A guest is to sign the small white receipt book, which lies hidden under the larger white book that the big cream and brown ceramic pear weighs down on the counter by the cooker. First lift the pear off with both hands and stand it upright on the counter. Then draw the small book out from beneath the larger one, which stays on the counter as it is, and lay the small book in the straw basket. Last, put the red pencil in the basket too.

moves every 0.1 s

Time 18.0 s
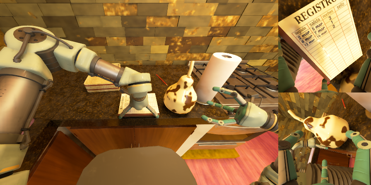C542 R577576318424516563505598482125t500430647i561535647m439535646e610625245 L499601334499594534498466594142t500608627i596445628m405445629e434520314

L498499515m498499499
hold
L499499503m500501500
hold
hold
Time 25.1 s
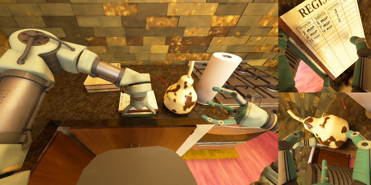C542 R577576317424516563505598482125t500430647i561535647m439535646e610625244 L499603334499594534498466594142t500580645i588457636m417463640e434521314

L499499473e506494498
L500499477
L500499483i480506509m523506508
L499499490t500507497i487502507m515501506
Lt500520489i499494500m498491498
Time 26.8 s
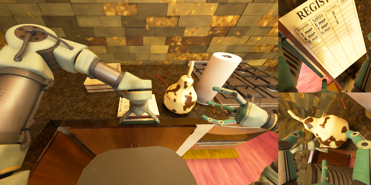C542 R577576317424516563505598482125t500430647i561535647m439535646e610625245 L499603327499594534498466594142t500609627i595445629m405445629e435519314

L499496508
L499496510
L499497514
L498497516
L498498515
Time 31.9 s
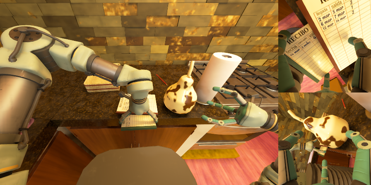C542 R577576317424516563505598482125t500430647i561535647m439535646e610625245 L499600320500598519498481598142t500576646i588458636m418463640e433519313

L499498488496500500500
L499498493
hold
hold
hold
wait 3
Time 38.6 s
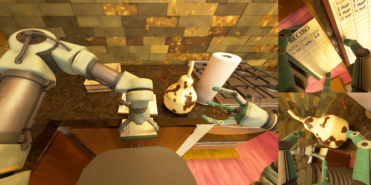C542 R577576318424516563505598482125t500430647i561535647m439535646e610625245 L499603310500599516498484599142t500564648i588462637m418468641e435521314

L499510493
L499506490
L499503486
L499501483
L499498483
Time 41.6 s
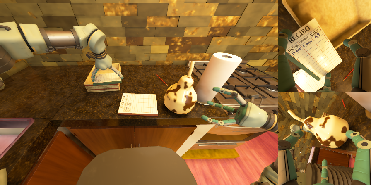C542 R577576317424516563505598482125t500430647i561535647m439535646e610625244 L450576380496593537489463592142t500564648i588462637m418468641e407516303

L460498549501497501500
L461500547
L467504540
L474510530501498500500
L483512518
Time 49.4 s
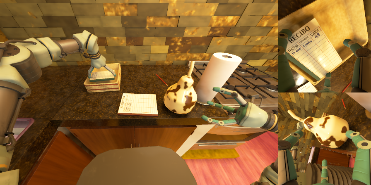C542 R577576317424516563505598482125t500430647i561535647m439535646e610625244 L435585399496593537490463592142t500564648i588462637m418468641e412528311

L498540497500507500500
L499539498
L499531498
L499522498
L500515498
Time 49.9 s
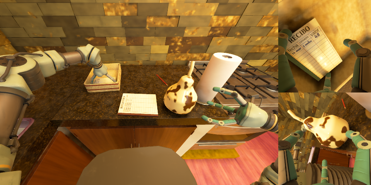C542 R577576317424516563505598482125t500430647i561535647m439535646e610625244 L435599398498593537495463593142t500564648i588462637m418468641e409536311

L499510498
L499506498
L499503498
hold
hold
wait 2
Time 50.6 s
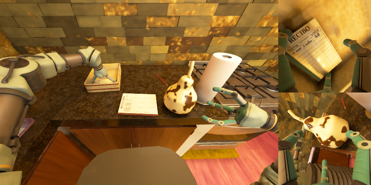C542 R577576317424516563505598482125t500430647i561535647m439535646e610625244 L435601398498593537495463593142t500564648i588462637m418469641e409537312

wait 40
L498500499t500502500i463512512m538509508
L497500499t500513497i474505511m525502508
Lt500527491i492494504m504489501
L497499499t500533485i502488496m492482492
L498499498i503488495m490482490
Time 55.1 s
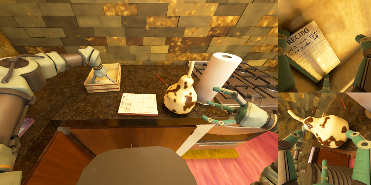C542 R577576317424516563505598482125t500430647i561535647m439535646e610625244 L435601399498593537495463593142t500595637i589455635m413456637e409537312

Lt500513492i503490495m491486490
L499498498i501493497m496492495
Li500498500m501498500
L499496499i499500500
L499496499
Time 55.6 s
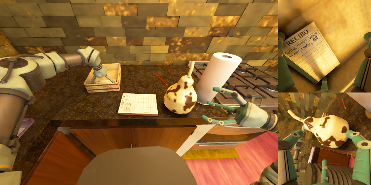C542 R577576317424516563505598482125t500430647i561535647m439535646e610625244 L434601398498593537495463593142t500604632i590448632m410447632e408537311

L499492499
L500487498t500496504i497502503m504503503
L500479498t500488509i490506508m511507508
L500470498t500487509m510506508
L500457499t500488508i492505506m509506507
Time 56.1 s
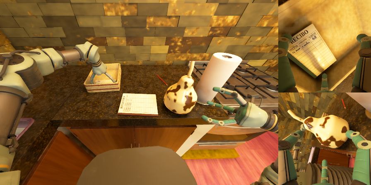C542 R577576317424516563505598482125t500430647i561535647m439535646e610625244 L435594398498593537495463593142t500592641i580453640m419453639e409534311

L502447498t500490506i489507507m510506507
L514444495t500498501i498502501m502501501
L529450491500501500500t500495502i488507506m511506505
L547466488t500502499i499500501m501501501
L560483485t500500501i499500501m501500501
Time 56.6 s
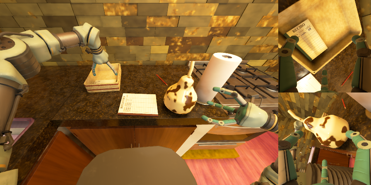C542 R577576317424516563505598482125t500430647i561535647m439535646e610625244 L444576396498593537495463593142t500586644i572459646m428458645e414523310

L567495484499501500500t500498502i500500501m501500502
L569500483499501500500t500496502i493504504m508505505
L570501483499502500500t500485504i477514507m524514507
L570502482t500499501i501500500m500501500
L570503482i507496497m493496497
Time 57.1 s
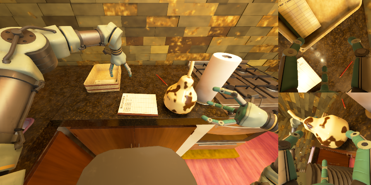C542 R577576317424516563505598482125t500430647i561535647m439535646e610625244 L469576391499593536497464593127t500576648i560466651m441466651e428520313

L569507482500501500500
L562520481
L553534480499501500500
L539544481
L527547483
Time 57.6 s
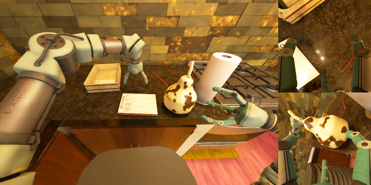C542 R577576317424516563505598482125t500430647i561535647m439535646e609625244 L495587383499593536498464593142t500583647i571459647m429459647e442523316

L515542486
L509534488
L504524488
L501517487
L499510483
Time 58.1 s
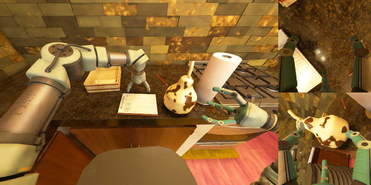C542 R577576317424516563505598482125t500430647i561535647m439535646e610625244 L498599379499593536498464593142t500583647i571459647m429459647e442530318

L499505481
L499501479
L499500477
L499499478
L499498481i500495500e496492497
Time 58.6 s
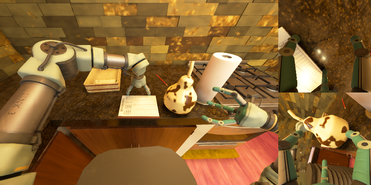C542 R577576317424516563505598482125t500430647i561535647m439535646e610625244 L498600371499593536499464593142t500583647i571462647m429460647e439528317

L500499487i500495499e498495498
L499499492i500495499m500499500
hold
Li500495499m500498500
hold
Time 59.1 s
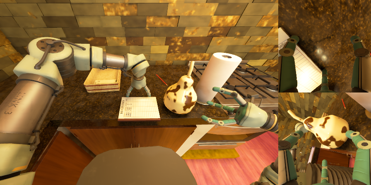C542 R577576317424516563505598482125t500430647i561535647m439535646e610625244 L498600369499593535499464593142t500583647i571459647m429459647e438526316

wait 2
Li499498500
Lm500501500
Li499500500m500501500
Li500501500
L499495501i500502500
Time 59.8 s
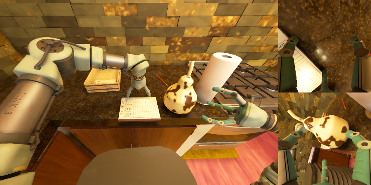C542 R577576317424516563505598482125t500430647i561535647m439535646e610625244 L498600369499594535499465593142t500583647i570457646m429459647e438526316

L500491504t500498500i499503500m501501500
L503483508t500489500i492507500m509505500
L507476511t500488500i490507500m510505500
L516468516502502499500t500490499i490506500m509505499
L526463521505504498500t500493499i490506500m509505499
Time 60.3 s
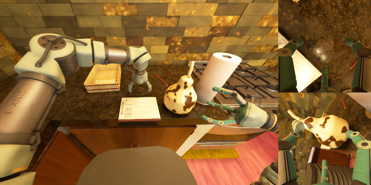C542 R577576317424516563505598482125t500430647i561535647m439535646e610625244 L500594372499593536499464593124t500570647i560465647m440465647e441524316

L534468524508508497500t500494500i490506500m509506500
L538479525512512496500t500494500i490506500m510506500
L539491524515514495500t500494500i490506500m510506500
L538498523516516494500t500493500i490506500m510506500
L538500522517516493500t500492500i490506500m510506500
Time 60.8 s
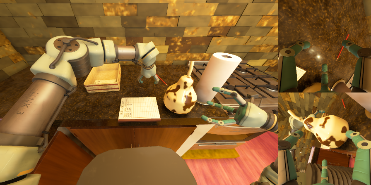C542 R577576317424516563505598482125t500430647i561535647m439535646e609625244 L515586383510587549510450586094t500560647i545474647m454474647e450525316

L538501522517516493500t500491500i490506500m510506500
L539502522517516493500t500491500i496503500m504502500
L539502522517517494500t500491500i496503500m505502500
L538502523517517494500t500490500m503502500
L537502523517517494500t500496500i492504499m508505499
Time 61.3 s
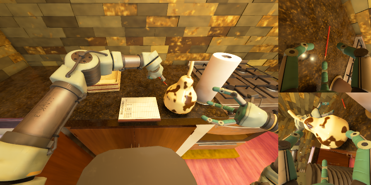C542 R577576317424516563505598482125t500430647i561535647m439535646e609625244 L532587393530572562523431569070t500546647i536480647m464479647e455535318

L537502523517516494500i499500500m501501500
L537502523517516494500t500496499i496502499m504502499
L536502521516515494500t500496500i502499500m498499500
L534502520515515494500
L527501516513512495500
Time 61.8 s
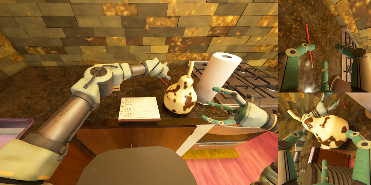C542 R577576317424516563505598482125t500430647i561535647m439535646e609625244 L548588403549555567530417546062t500540647i533481646m466481646e464548319

L519500511510509496500
L510499506
hold
hold
hold
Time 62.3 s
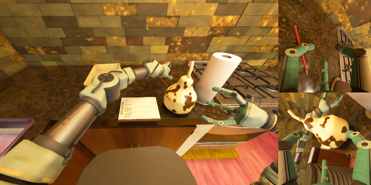C542 R577576317424516563505598482125t500430647i561535647m439535646e609625244 L553588407557547567530412536063t500540647i534480646m466480646e469554317

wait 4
L498498496
hold
hold
hold
L498498497
Lt500494502i499500502m501501502
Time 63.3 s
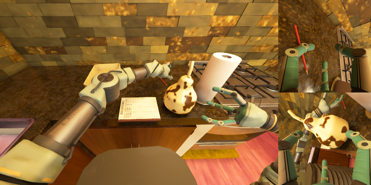C542 R577576317424516563505598482125t500430647i561535647m439535646e609625244 L553588406557547567530412536063t500540647i534480646m466480646e468553318

Lt500474503i493502506m507504506
Lt500453498i486505508m513507508
Lt500440485i481507506m517510506
Lt500454482i484506503m515509503
Lt500475486
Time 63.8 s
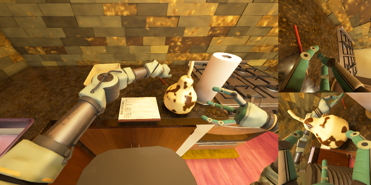C542 R577576317424516563505598482125t500430647i561535647m439535646e609625244 L553588406556547568530412536031t500478639i519485656m479488656e468553318

Lt500494496i494503500
Lt500495496
hold
L498499498501499499500
L498500500502499499500
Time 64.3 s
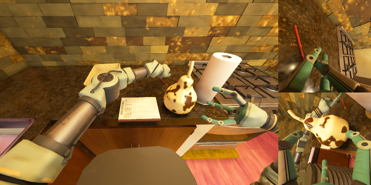C542 R577576317424516563505598482125t500430647i561535647m439535646e609625244 L553588406556547568530412536030t500467631i513488656m485492655e468553318

L497504504504497497500
L496507508506495496500
L495510512508493494500
L494511515509491493500
L494512515509492493500
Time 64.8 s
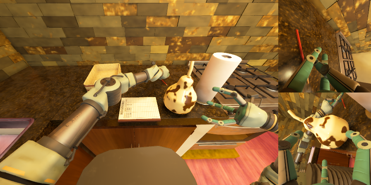C542 R577576317424516563505598482125t500430647i561535647m439535646e609625244 L552591410554540574524408532030t500466630i513488656m485492655e470559317

L495512513508493494500
L496512508506495496500
L496513503
L496513499
L495512496
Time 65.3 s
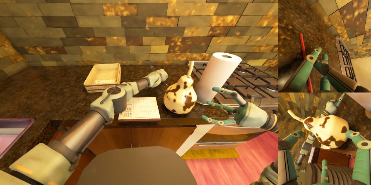C542 R577576317424516563505598482125t500430647i561535647m439535646e609625244 L551596415551530581516405526030t500466630i513488656m485492655e475568314

L492508492499500501500
L487504488497500502500
L483501484496500503500
L481499482495501503500e467488512
L481499481495501503500
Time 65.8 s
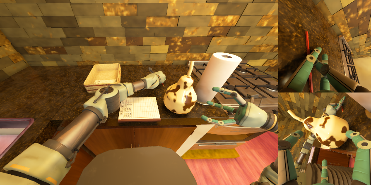C542 R576576317424516563505598482125t500430647i561535647m439535646e609625244 L547599412550533580518406528030t500466630i513488656m485492655e465568317

L481499482494501503500
L481500481494501504500
L480499480494501504500
L479499477495501504500
L478499476495501503500
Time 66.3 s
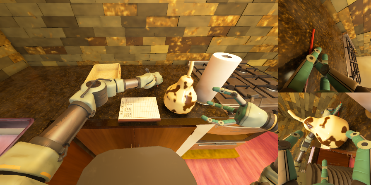C542 R577576317424516563505598482125t500430647i561535647m439535646e609625244 L539600404549542576523409535030t500466630i513488656m485492655e452563320

L477499475495501503500
L477499475495501503500
L478499475495501503500
L479499475495501503500
L482499479495501503500
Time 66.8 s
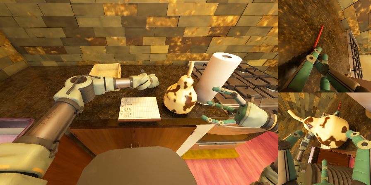C542 R577576317424516563505598482125t500430647i561535647m439535646e610625244 L531600395548549573527413541030t500466630i513488656m485492655e440558321

L485498483
L490499489497500502500
hold
hold
L499499498500500500500i501499500
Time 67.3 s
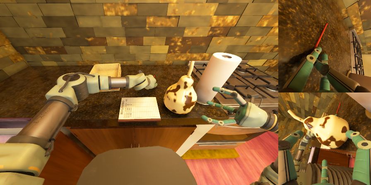C542 R577576317424516563505598482125t500430647i561535647m439535646e610625244 L527600391547553571529415544030t500466630i513488656m485492655e436556320

Li501498500
Li500499500
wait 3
L499498500i500498500
hold
L500498500
Li501500500
